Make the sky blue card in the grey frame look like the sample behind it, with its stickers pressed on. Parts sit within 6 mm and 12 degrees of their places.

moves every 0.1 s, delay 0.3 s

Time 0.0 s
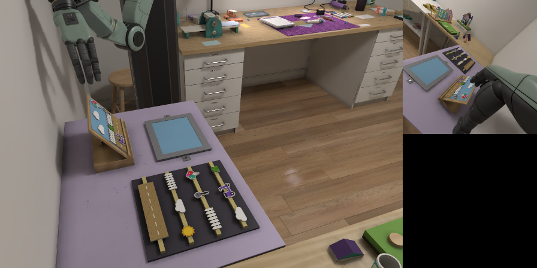C536 R416590459500600500547500412115t519487648i527625649m505626650r484626645e429592536

hold
Rm500498500
Ri497500500m500477498r500488501
Ri495500500m501448482r500451492
Ri493500499m502435455r502430465
Rm502452449r503439437
Rm502479463r504471444
Rm501495485
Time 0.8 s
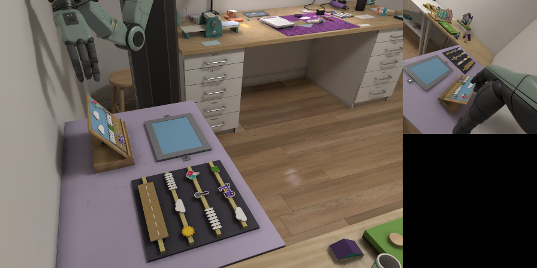C536 R416590459500600500548500412100t519487648i524624649m506587641r483593643e429592536

Rm501498492r500500491
Rm500500494
B500500502
B500500506
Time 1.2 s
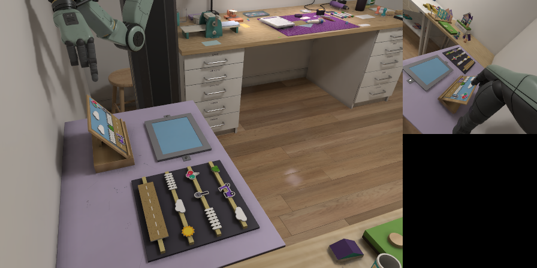C536 R416590459500600500548500412081t520487647i520621650m508553595r487549581e429592536

B500500511
B500500517
B500500523
R501500500 B500500528
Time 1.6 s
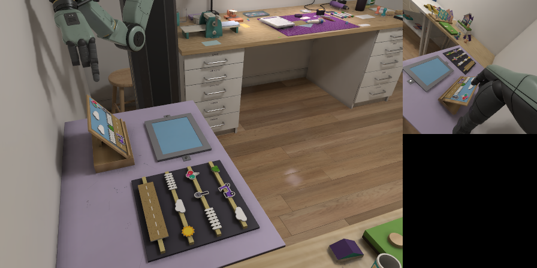C536 R418590458500600500549500413081t520487647i520621650m508553589r487548580e430592536

B500500533
R501500500 B500500538
B500500542
B500500547
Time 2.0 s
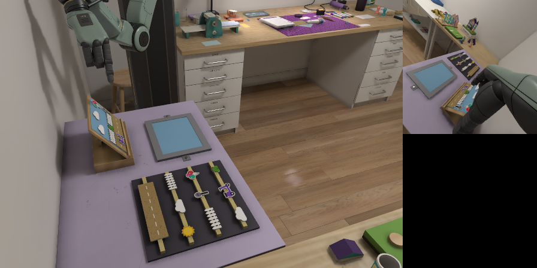C536 R429590456500600500555500416081t520487647i520621650m508553589r487548580e434592535

B500500551
B500500555
B500500557
R501500500 B500500561
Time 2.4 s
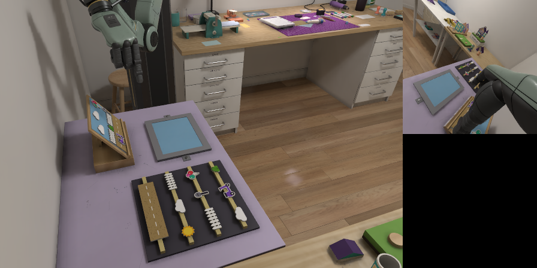C536 R449590455500600500566500425081t520487647i520621650m508553589r487548580e443592533

B500500564
B500500566
B500500567
B500500568
